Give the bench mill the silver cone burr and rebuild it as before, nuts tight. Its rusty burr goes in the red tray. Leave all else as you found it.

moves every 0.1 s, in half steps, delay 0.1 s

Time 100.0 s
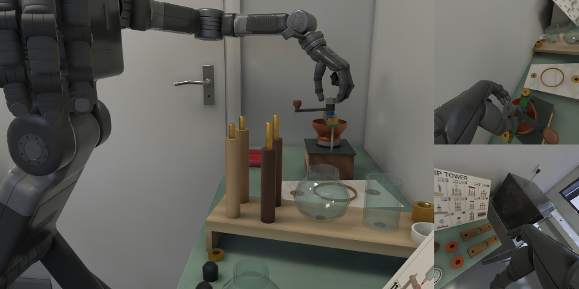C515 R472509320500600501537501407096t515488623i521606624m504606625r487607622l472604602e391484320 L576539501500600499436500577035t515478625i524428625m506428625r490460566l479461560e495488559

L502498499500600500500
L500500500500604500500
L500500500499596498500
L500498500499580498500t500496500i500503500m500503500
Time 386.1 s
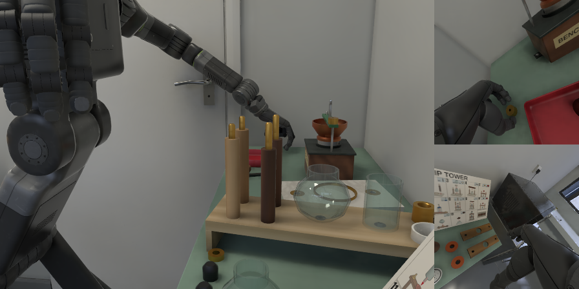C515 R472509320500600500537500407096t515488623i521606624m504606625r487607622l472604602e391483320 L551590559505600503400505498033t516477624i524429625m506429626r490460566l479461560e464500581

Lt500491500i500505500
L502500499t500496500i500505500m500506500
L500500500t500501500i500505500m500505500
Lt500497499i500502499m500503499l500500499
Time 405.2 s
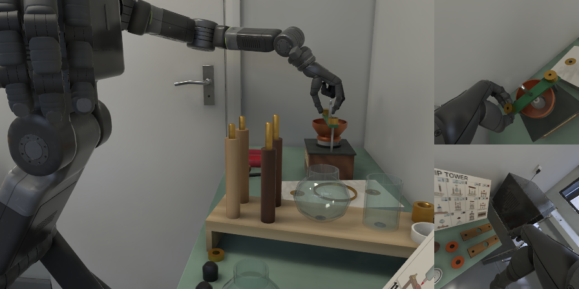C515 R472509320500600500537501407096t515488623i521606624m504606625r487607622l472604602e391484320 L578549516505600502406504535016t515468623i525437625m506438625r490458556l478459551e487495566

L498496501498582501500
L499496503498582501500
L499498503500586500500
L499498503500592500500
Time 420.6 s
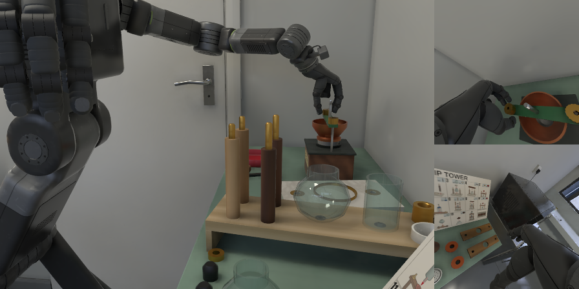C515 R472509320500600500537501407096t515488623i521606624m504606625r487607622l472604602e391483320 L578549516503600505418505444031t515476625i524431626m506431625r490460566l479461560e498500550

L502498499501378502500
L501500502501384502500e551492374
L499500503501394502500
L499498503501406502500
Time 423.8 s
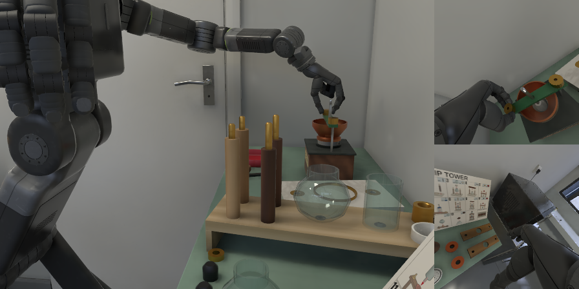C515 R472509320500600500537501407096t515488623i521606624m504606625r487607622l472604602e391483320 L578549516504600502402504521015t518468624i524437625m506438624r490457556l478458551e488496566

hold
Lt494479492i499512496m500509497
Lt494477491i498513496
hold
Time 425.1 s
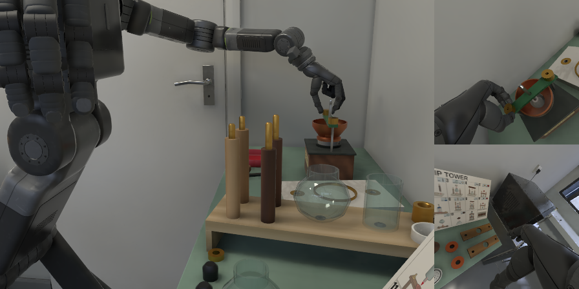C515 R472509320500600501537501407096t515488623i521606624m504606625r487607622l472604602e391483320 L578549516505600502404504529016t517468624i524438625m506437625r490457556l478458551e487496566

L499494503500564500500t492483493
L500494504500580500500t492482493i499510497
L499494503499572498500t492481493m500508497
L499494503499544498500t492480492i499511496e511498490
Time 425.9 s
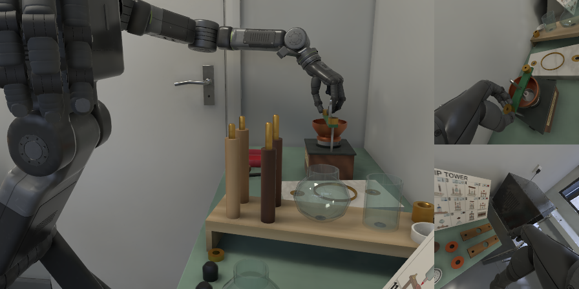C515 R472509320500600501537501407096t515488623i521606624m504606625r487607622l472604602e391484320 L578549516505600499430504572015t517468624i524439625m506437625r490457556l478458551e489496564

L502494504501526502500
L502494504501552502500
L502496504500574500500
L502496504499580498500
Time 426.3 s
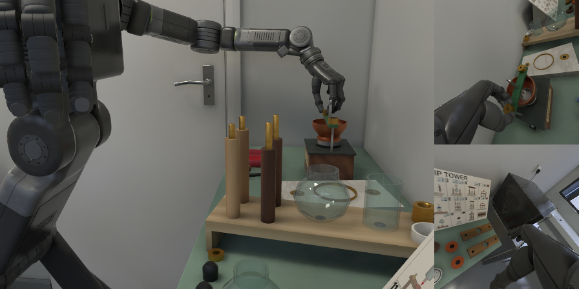C515 R472509320500600500537501407096t515488623i521606624m504606625r487607622l472604602e391484320 L578549516504600498451504587015t515467623i524437625m505437625r490457556l478458551e493497559

L500496500500560500500t493483493m501508496
L496496497500530500500
hold
L495496498500504500500i498513496
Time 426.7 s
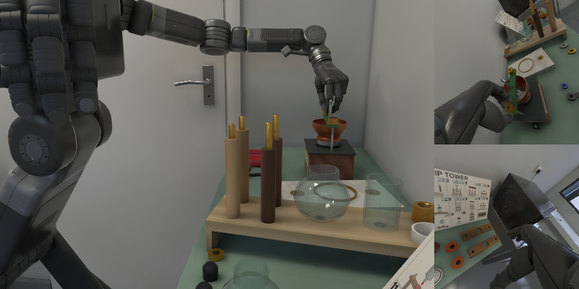C515 R473509320500600500537501407096t515488623i521606624m504606625r487607622l472604602e391484320 L579549517504600497475504597015t514467623i525436626m506438625r490457556l478458551e498497552

Lt495482493i498514495
Lm500508496
hold
Lt496489496i498508498m500505498
L496496495500500500500t499498500i499501500m501501500
L496496495500498500500t500501500i500499500m501499500
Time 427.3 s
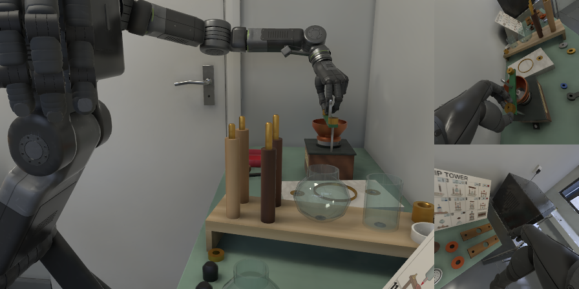C515 R473509320500600500537501407096t515488623i521606624m504606625r487607622l472604602e391484320 L579549517504600497476504597015t514467623i525436625m505438625r490457556l478458551e498497552

Lt500501500i500498500m501498500
L495498498t499501500i500497500m500497500
Lt499501500i500497500m500497500
L496498502500492500500t500504500i500495500m500495500r500502502l500501502
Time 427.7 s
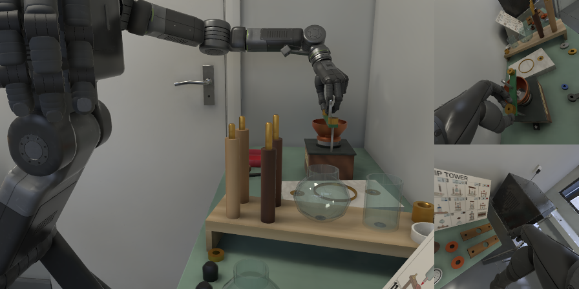C515 R472509320500600500537501407096t515488623i521606624m504606625r487607622l472604602e391484320 L578549516504600497475504597021t514471624i525434626m506435625r490457556l478458551e498497552

L498500501500468500500t500506500i499497500m500495500r500501504l500501503
L498500501500444500500t501505500r500502507l501503504
L496500502500426500500l501501505e454490562
L498498501500420500500r500500504
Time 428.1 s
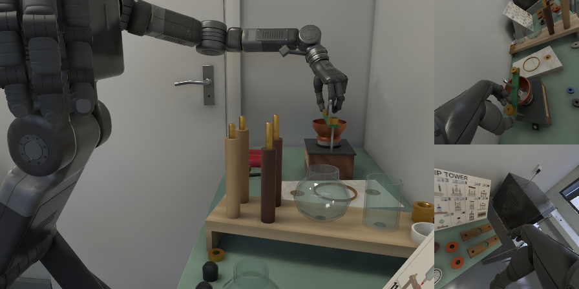C515 R472509320500600501537501407096t515488623i521606624m504606625r487607622l472604602e391483320 L578549516504600498453504588031t514476624i524430626m506430625r490459561l478461555e492497560

L497498499499418498500m501500500r500500502l500500503
L498498496499418498500r500500502
L498498496497420499500l500500502e485510511
L501498497498414501500e494540492
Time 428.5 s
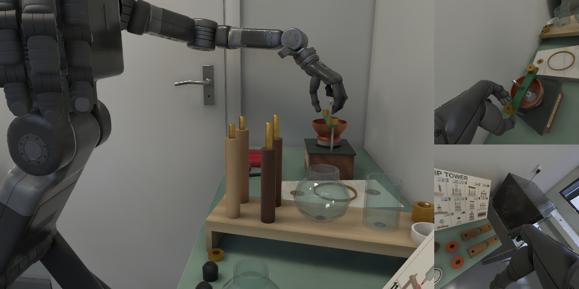C515 R472509320500600501537501407096t515488623i521606624m504606625r487607622l472604602e391483320 L578549516505600501415504552032t515476624i524430626m507430625r490459564l478461558e487495566

L500500500500406500500r500501501
L503498501500396500500
L503498501502390499500r500501501
L502498499500400500500
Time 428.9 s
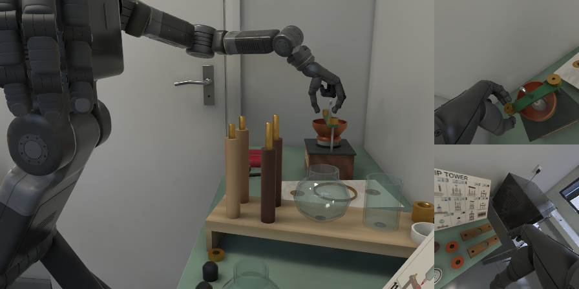C515 R472509320500600500537501407096t515488623i521606624m504606625r487607622l472604602e391483320 L578549516504600503400504494032t515477624i524430626m507430625r490460566l478461559e490502561

L502500499502416499500i500502500m500501500
L501498502502442499500t500494500i500506500m500505500
L501500502501468502500t500491500
L500498504501488502500t500496500i500506500m500505500
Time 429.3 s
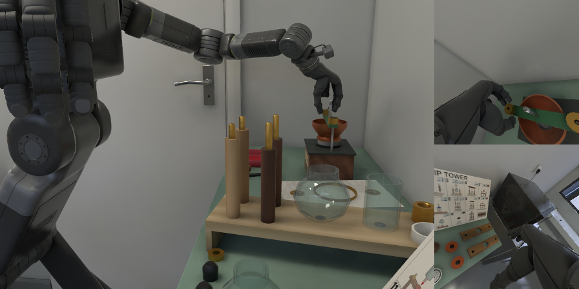C515 R472509319500600501537501407096t515488623i521606624m504606625r487607622l472604602e391483320 L578549515503600505415505447026t515474624i524434626m507433625r490460566l478461559e495505552

Lt500497501i499501500m500505500
Lt500501500i499502499m500501500
Lt501490497i499507498m499505498r500500499l501500499
L498500501500514500500t502481494i498511497m499508496r500500497l501500497
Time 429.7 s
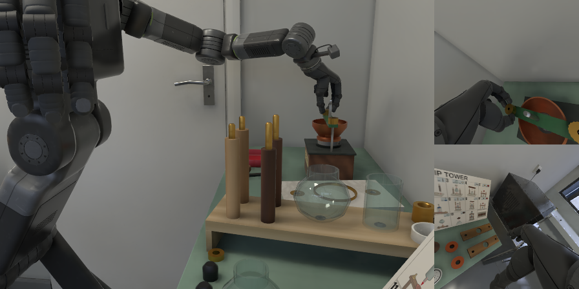C515 R472509320500600501537501407096t515488623i521606624m504606625r487607622l472604602e391483320 L578549516502600505417505445019t515470624i524436625m507436625r490460566l479461559e496505552

L498500501500534500500t502477492i498513496m499511495
L496498502500558500500i498513496r500500497
L497498504498574501500i498514495r500500497l500500498
L499498503498576501500t500481493l500500498
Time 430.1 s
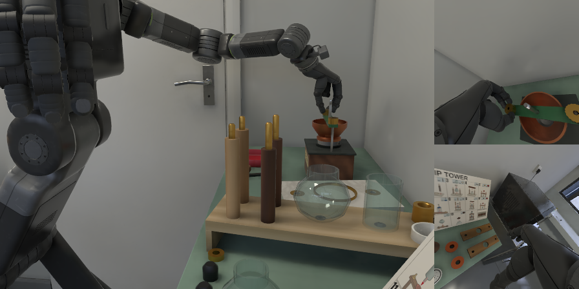C515 R472509320500600501537501407096t515488623i521606624m504606625r487607622l472604602e391483320 L578549516503600505404504473015t518467624i524436626m505438624r490460562l479460556e491503558

L498498501499568498500t498479492i498515495r500500497l500499498
L499498498499544498500t495478491i498517494m501508496r500500497l501499498
L498496496499522498500t492479491m501507497l500499498
Lt489481492m501506497r500499498l500499498
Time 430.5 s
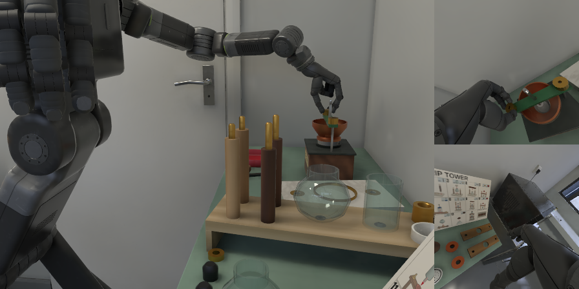C515 R472509320500600500537500407096t515488623i521606624m504606625r487607622l472604602e391483320 L578549517505600503400505505013t524466623i525436626m505441624r490460559l479459553e487502563

Lt488482493i497516495m501505498r500499498l500500498
Lt487483493i497515495m501504498l500499498
Lt494489497i498510497m501503499l500500499
Lt498497499i500503499m500501499r500500501l500500501
L499496494t500501500i501500500m500499500
Lt500501500i500499500m500498500
Lt499502500i500498500m500497500
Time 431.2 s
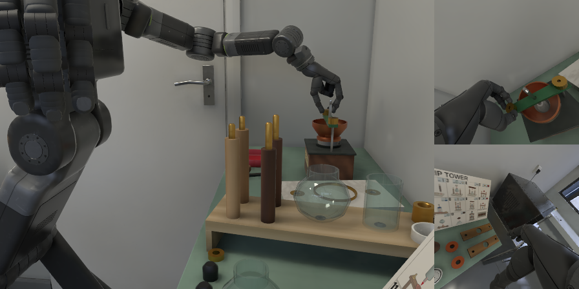C515 R472509320500600500537500407096t515488623i521606624m504606625r487607622l472604602e391483320 L578549517505600503400505505016t525468623i525434626m505440624r491459558l478459553e487502564

Lt499502500i500498500m500497500
Lt497507500i500494499m501492500r500500502l500500502
L499498498501500502500t494507500i500496499m501491500r500501504
Lt493506501i499497500m502491501l501502503
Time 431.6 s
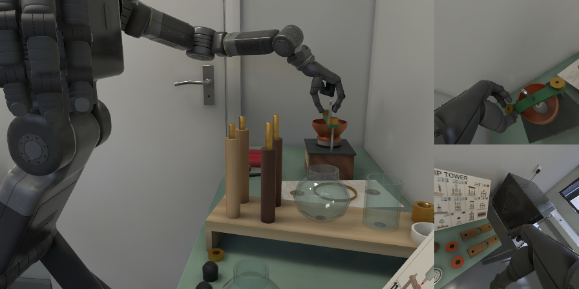C515 R472509320500600501537501407096t515488623i521606624m504606625r487607622l472604602e391483320 L578548515505600503400505506028t522473623i525430625m506432624r491460560l478459554e487502563

Lm501496501r500502503l501502503
Lt496502501m500500501r500500502l500501504
L501494502r500500502l500500504
L501486502t499504500i500497500m500498500l500500502
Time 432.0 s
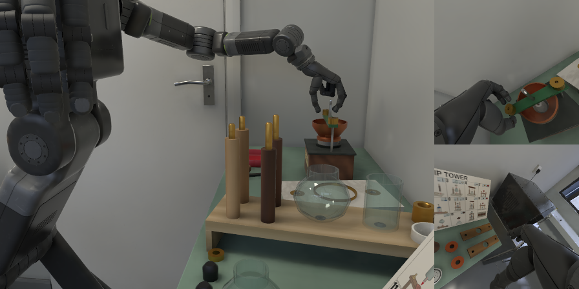C515 R472509320500600501537501407096t515488623i521606624m504606625r487607622l472604602e391483320 L578548516505600503400504506033t516477624i524429626m506429626r491461563l479461558e488502563

L500468500t499507500i500493500m500493500r500500502l500500501
L498446501500502500500
L500414500500506500500m500496500r499499501e506464508
L496396497498508501500t500502500r499499501e510456506
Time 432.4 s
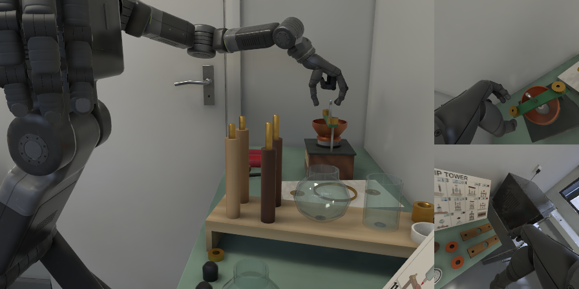C515 R472509320500600501537501407096t515488623i521606624m504606625r487607622l472604602e391483320 L578539516505600503400504507046t515483624i524422626m506422626r490461565l478461559e488498564

L482394482499512503500
L461420461499514503500
L443478441499514503500
L431532429499512503500
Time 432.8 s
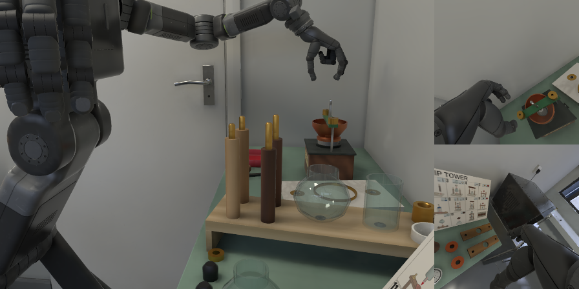C515 R472509320500600501537501407096t515488623i521606624m504606625r487607622l472604602e391483320 L572524509504600502401504515047t515484624i524422626m506422626r490460566l478461559e489493565

L426564424499510503500
L426572422499510503500
L427574422498510501500
L427574422498510501500
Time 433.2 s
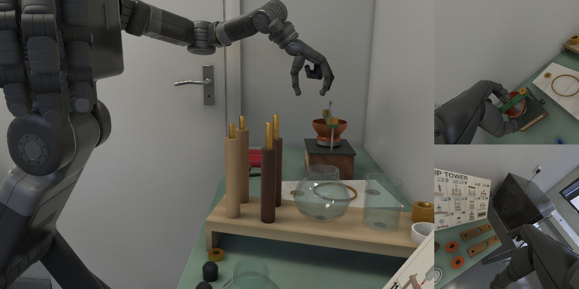C515 R472509320500600501537501407096t515488623i521606624m504606625r487607622l472604602e391483320 L558537495503600501402503522047t515484624i524422626m506422626r490460566l478461559e488499564

L428572423498510501500e503538479
L428572423501510502500e508538474
L428572423501510502500e509542467
L429572425499508503500e507548463
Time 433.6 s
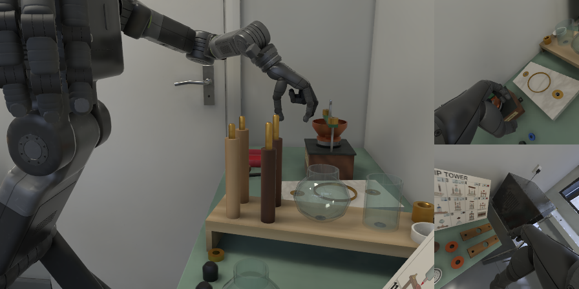C515 R472509320500600501537501407096t515488623i521606624m504606625r487607622l472604602e391483320 L544551480503600501404502528047t515484624i524422626m506422626r490460566l478461559e489507560

L427572426499508503500
L427572426499510503500
L428572423499510503500
L428572423499510503500
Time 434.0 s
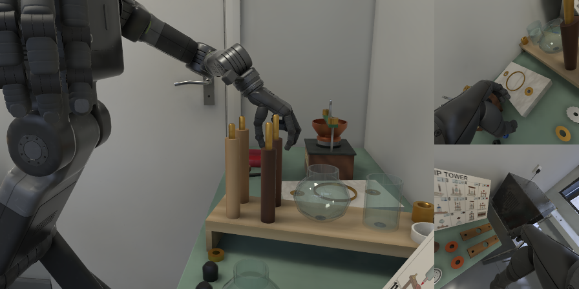C515 R472509320500600501537501407096t515488623i521606624m504606625r487607622l472604602e391484320 L530565465501600501406501534047t515484624i524422626m506422626r490460566l478461559e489518551

L429572425500510500500
L430570427500510500500e492554442
L432566432500508500500e490548443
L443558441498506501500
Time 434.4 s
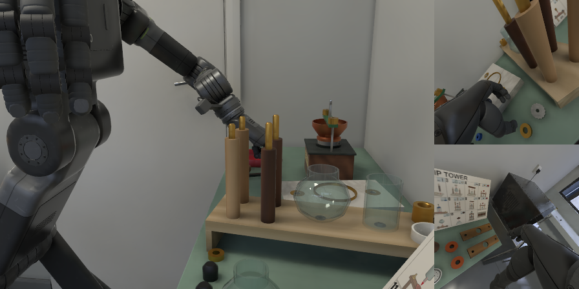C515 R472509319500600501537501407096t515488623i521606624m504606625r487607622l472604602e391483320 L517578451501600501408500540047t515484624i524422626m506422626r490460566l478461559e488528540

L461546459498506501500
L478532477
L492516493
hold
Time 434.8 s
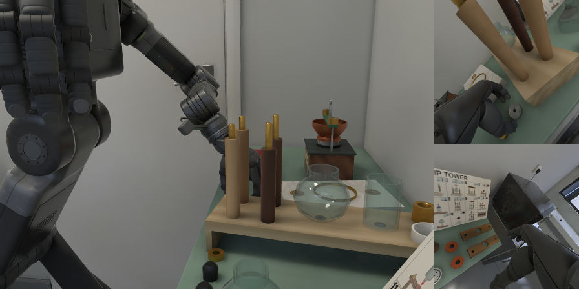C515 R472509320500600501537501407096t515488623i521606624m504606625r487607622l472604602e391483320 L511585445500600500409500542047t515484624i524422626m506422626r490460566l478461559e486533535

hold
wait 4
L504500503
L504502505
hold
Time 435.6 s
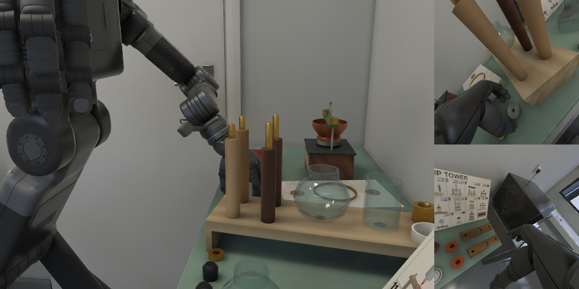C515 R472509320500600501537501407096t515488623i521606624m504606625r487607622l472604602e391483320 L512586445500600500409500542047t515484624i524422626m506422626r490460566l478461559e485533535

hold
hold
L501504502
L502512499
L502520499
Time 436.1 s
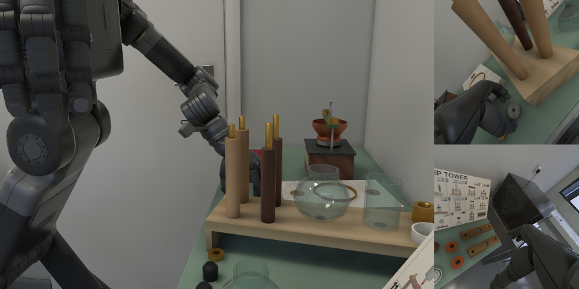C515 R472509320500600501537501407096t515488623i521606624m504606625r487607622l472604602e391483320 L512587445500600500409500542047t515484624i524422626m506422626r490460566l478461559e485533535

L502524499
L501522502
L501516502t500497500i500504500m500503500
L501508502t500491500i500509500m500509500
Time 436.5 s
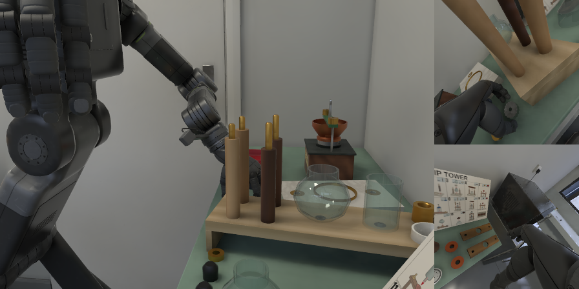C515 R472509320500600501537501407096t515488623i521606624m504606625r487607622l472604602e391483320 L512591445500600500409500542046t515484624i524422626m506423626r490460566l478461559e484535535

L501504502t500497500i500502500m500501500
Lt501491499i500504499m500504499r500500499l501500499
L501500502t500497500i500505500m500504500r500500501l501500500
Lt500496500i500506500
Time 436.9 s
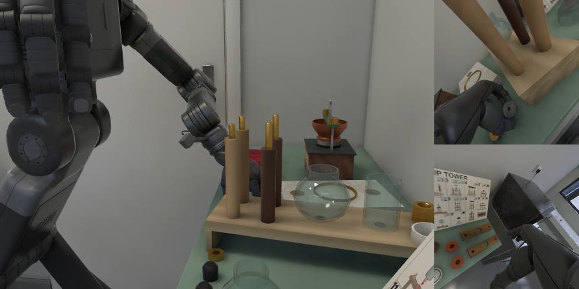C515 R472509320500600501537501407096t515488623i521606624m504606625r487607622l472604602e391483320 L512592445500600500409500542034t515477624i524428626m506428625r490460565l479461559e484535535

Lt500502500i499500500m500505500r500500501
L501498502501500502500t501493499i499502499m500501499r500500499
Lt501486497i499505498m500503498r500500497l500500498
Lt501483496i500507498m500504498
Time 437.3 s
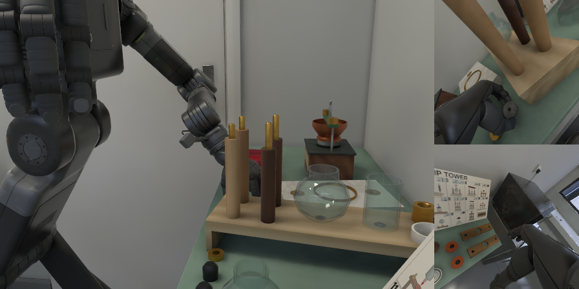C515 R472509320500600501537501407096t515488623i521606624m504606625r487607622l472604602e391483320 L512591445500600501409499542032t515477624i523429625m506430625r490460565l479461559e484535535

Lr500500497l501500497
Lt501485496i499509498m500507498r500500497
L500494500l501499498
L501484502i499510498r500500497l500500498
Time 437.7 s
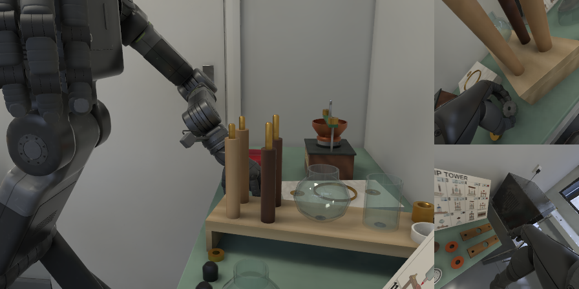C515 R472509320500600501537501407096t515488623i521606624m504606625r487607622l472604602e391483320 L512591445500600501409499542031t515475624i524429625m506430625r490460562l479460556e484535535

L504468503t502485496i499510498l500500498
L519452517t502484496r500500497l500500498e519474517
L542442538r500499497l500499498e523458535
L564432556t502483496m500507498l500499498e524446551
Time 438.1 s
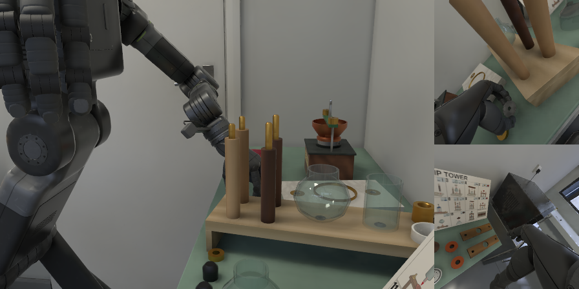C515 R472509319500600501537501407096t515488623i521606624m504606625r487607622l472604602e391483320 L515584448500600501409500542031t515475624i524429625m506430625r490460559l479460553e487530538

L573428565e520440557
L576426568
L576426568r500499499l500499499
L576426568
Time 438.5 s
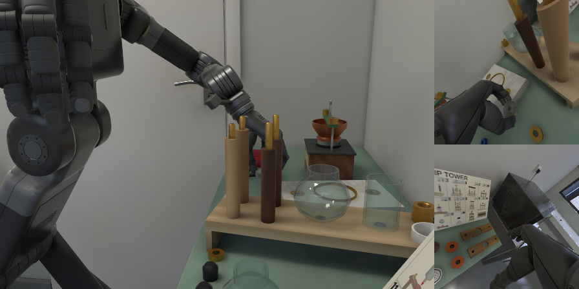C515 R472509320500600501537501407096t515488623i521606624m504606625r487607622l472604602e391483320 L529570460500600501409499542031t515475624i524429625m507430625r490459557l478459552e490519548

L576426568
L579426569r500499499
L577426570
L578426571
